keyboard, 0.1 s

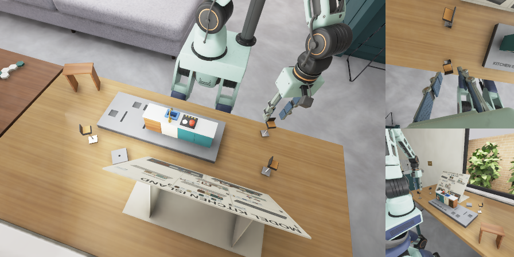R 312 551 409, -1 100 1, -99 -1 -14, 48. Base. Camera 679, 5 85 53, 100 -6 0

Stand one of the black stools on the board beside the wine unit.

-
